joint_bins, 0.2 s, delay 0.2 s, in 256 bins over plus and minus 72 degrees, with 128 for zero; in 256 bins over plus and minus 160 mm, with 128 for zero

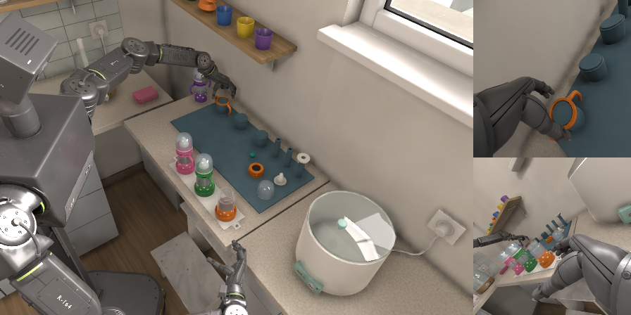R joints 40 25 -49 56 134 -72 -18, 498 -46 91, -64 76 -13, 76 65 0, 76, tips 13 -5 105, 18 83 105, 3 84 105, -10 84 102, -24 84 88. L joints 66 81 -94 49 128 -34 -34, 444 703 87, -1 0 -100, -97 -26 1, 72, tips 12 3 105, 20 -82 106, 5 -82 106, -8 -33 55, -18 -33 50. Torso joints 824. Base. Camera 516 -572 1028, 0 70 -72, 100 5 5

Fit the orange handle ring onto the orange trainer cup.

128 128 128 128 128 128 128 241 128 128 128 128 128 128 128 128 128 128 128 128 128 128 128 128 128 128 128 128 128 128 228 128 128 128 128 128 128 128 128 128 128 128 128 128 128 128 128 128 128 128
